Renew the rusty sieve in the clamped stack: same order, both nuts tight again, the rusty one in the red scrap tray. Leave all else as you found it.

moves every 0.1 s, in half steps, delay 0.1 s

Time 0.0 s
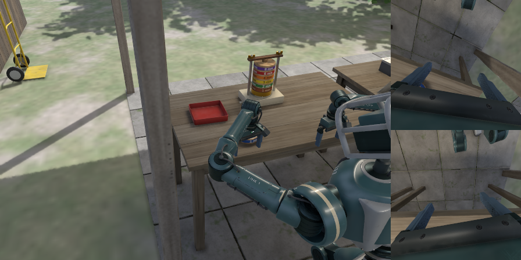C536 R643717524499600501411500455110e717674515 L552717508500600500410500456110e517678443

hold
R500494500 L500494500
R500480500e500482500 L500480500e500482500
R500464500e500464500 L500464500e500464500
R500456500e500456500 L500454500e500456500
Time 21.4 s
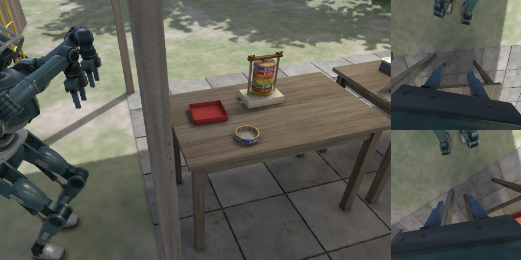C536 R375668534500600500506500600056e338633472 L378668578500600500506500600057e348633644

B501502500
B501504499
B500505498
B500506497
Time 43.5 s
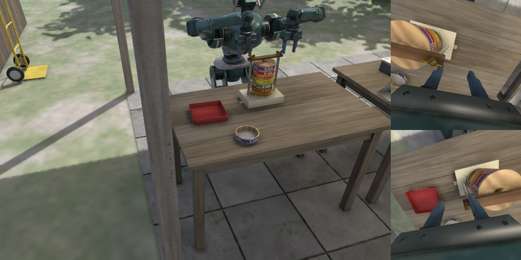C536 R566678674500600500596500527056e495641691 L633678687500600500596500527057e686639738

R494500456 L480500539e505488515
R510500454 L470500524
R520500461 L461500507
R530500476e534490490 L459500486
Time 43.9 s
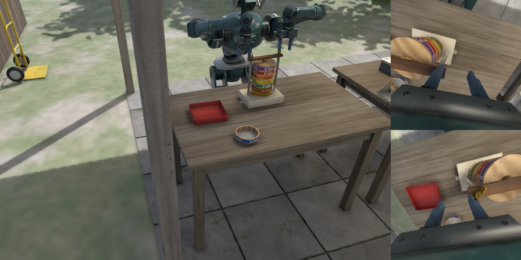C536 R567677666500600500596500527056e497642689 L628678692500600500596500527057e686637740

R539500493e537486493 L466500469
R540500516 L471500475
R533500529 L473500485
R531498526 L485498483
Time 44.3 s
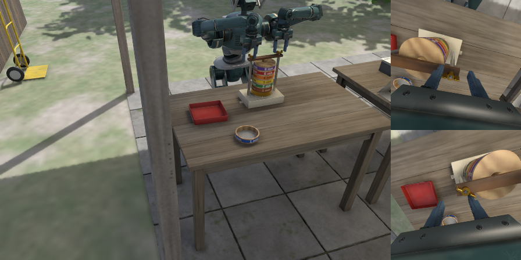C536 R575678667500600500596500527056e505640688 L620678687500600500596500527057e678636733

R529500516 L499500477
R515500517 L505502483
R499500521
R493500516
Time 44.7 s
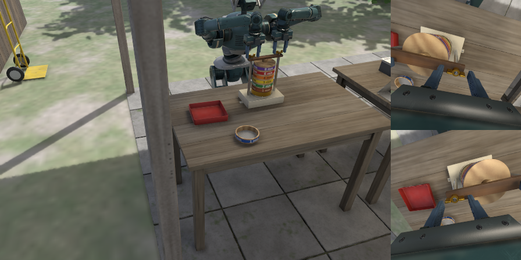C536 R579678670500600500596500527056e508639687 L620678684500600500596500527057e677636732

R497500506
hold
hold
L503498500
R500500500500500500495 L503498500500502500495
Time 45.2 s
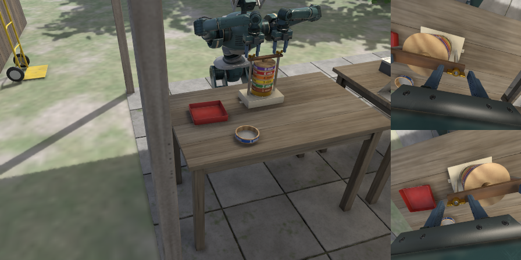C536 R578677672500600500596500527056e507639688 L620678684500600500596500527057e677636732

hold
R500500500500500500495 L500500500500500500495
L500500500500500500495
R500500500500500500495
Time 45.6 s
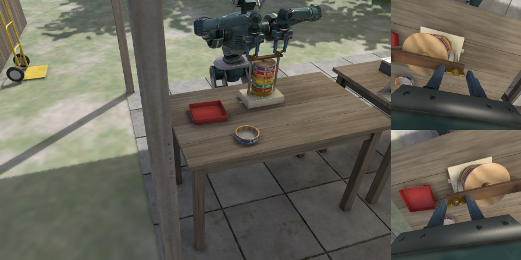C536 R578677672500600500596500527046e507639688 L620678684500600500596500526047e677636732

L500500500500500500495
R500500500500500500495
L500500500500500500495
R500500500500500500495
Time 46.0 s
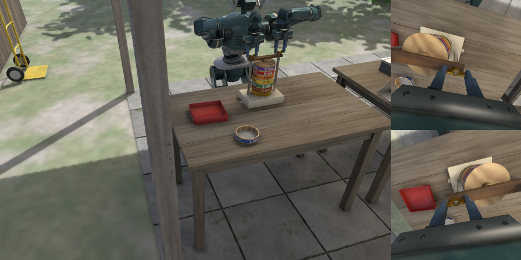C536 R578677672500600500596500527041e507639688 L620678684500600500596500526042e677636732

R500500500500500500504 L500500500500500500495
R500496500 L500498500500500500504
R500482500 L500484500
R494468500 L504466501
R470464494 L530462509
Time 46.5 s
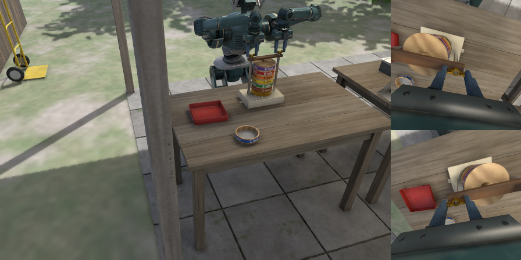C536 R578675672500600500596500527041e507638688 L620676684500600500596500526041e677635732

R439470484e455492518 L563472515
R419492479e434492529 L583492520e554506545
R409516477e424508528 L593516524e562518550
R416544479e427530519 L586544523
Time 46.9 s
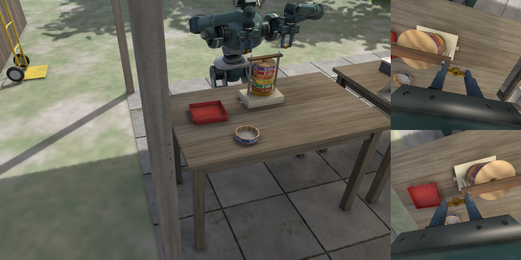C536 R564671668500600500596500527041e494638693 L634672688500600500596500526041e688637742

R432570482 L570570516
R459590489 L544590509
R481600496 L519600504
R494604500 L504604501e517538502
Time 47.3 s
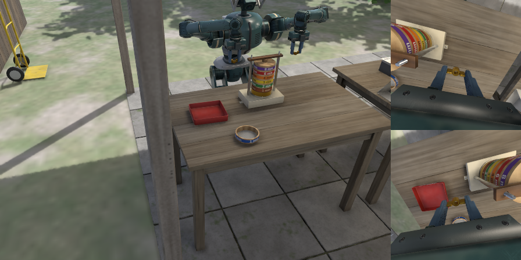C536 R552685665500600500596500527041e484645695 L647685691500600500596500526041e696644747

R499604501 L501606501
R501604501 L500606500
R501604501 L500606500
R500604500 L500604500
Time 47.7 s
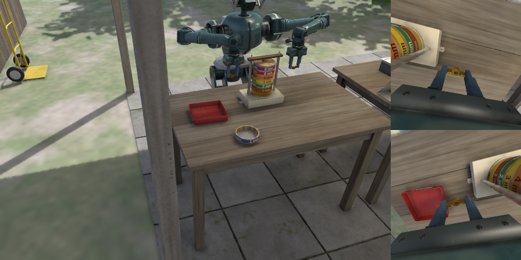C536 R551711665500600500596500527041e481658692 L648712691500600500596500526041e699656746

R500604500 L500604500e503536491
R501604501 L501606499
R501602501e507538490 L500604500
R500596500e510534490 L500596500
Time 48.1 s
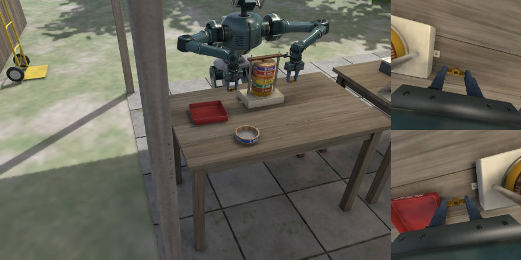C536 R551735665499600500596501527041e483667690 L648735691500600500597500526041e699665743

R500586500e507530493 L500586500
R500562500e508522494 L500564500
R500538500 L500538500
R500516500 L500516500
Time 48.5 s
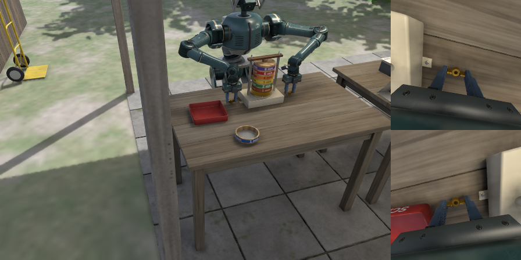C536 R551751665499600500596501527041e485672688 L648752691500600500597500526041e698672741

R500504500501500499500
R500502500
hold
R500502500500500500515
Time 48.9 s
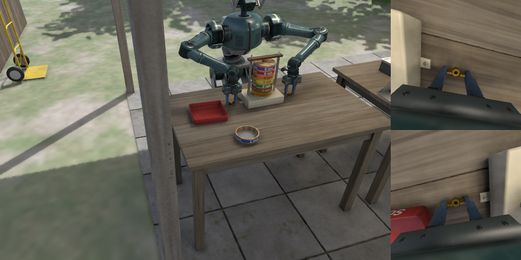C536 R551752665500600500596500527041e485672689 L648752691500600500597500526041e698672741

L501504501
R500498500 L501500501501498499515
R500470500
R500442500501502499500 L500494500500500500504
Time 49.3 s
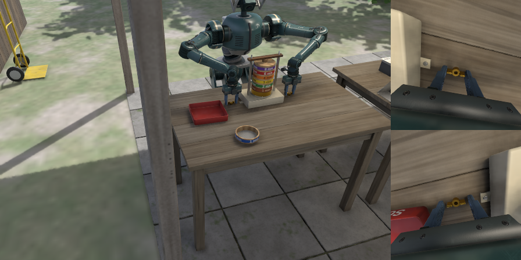C536 R551752665500600500596500527056e484672689 L648753691500600500596500527051e698672741

R501434501510512495500 L500470500499494501500
R503440506518524490540 L500442500500486500500
R503450506522528488540 L500420500500476500500
R504458504522528488540 L500406500500466500500e503456511
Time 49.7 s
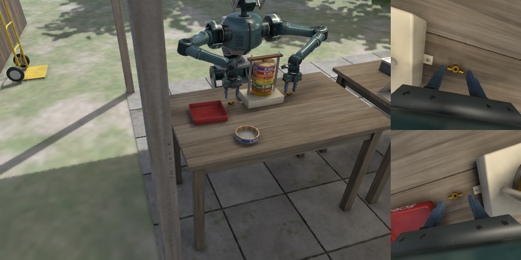C536 R552738666506599508599493515066e481668691 L648744691500600500594500534050e699668743

R504466504522528488540 L503404500500462500500e503452514
R504472504522528488500 L501404501500462500500e500458511
R507474504522528488500 L501404501501462501500e499460513
R509474505522528488500 L501404501501462501500e496458510
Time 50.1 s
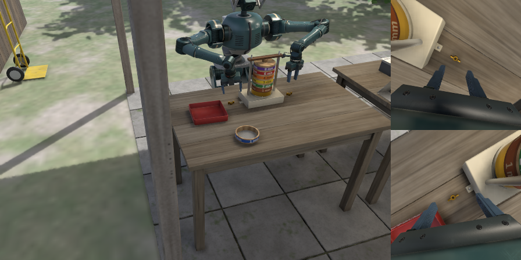C536 R553731667519596523598483491102e478668693 L648722691500600500580500559050e700658746

R509478505522528488500 L501404501500464500500e493456510
R511478505522528488500 L500404500500464500500
R514482505522528488500 L494404497501462499500
R517482505522528488500 L486402495501462499500
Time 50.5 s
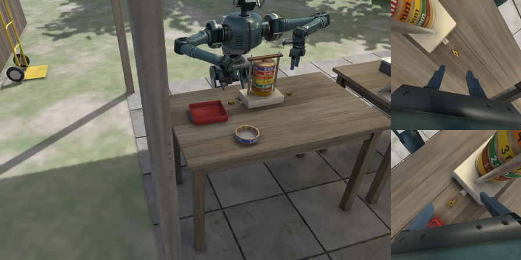C536 R555725668534588533592477467110e476669694 L648701691500600500560500580050e698648748

R519484504522528488500 L476404494500464500500
R520488505522528488500 L470406491500464500500
R521490506522528488500 L461418488500462500500e458448483
R523490505522528488500 L450432486500462500500
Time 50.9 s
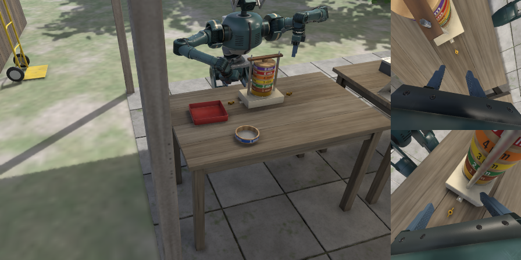C536 R559722669549578538580477444110e474671696 L643680690500600500535500594050e690638745

R526494505521528487500 L432452482500462500500
R527496506521528487500 L416468479500462500500
R529498508522528488500 L406484475500464500500
R530498506522528488500 L399498473500464500500e422474457
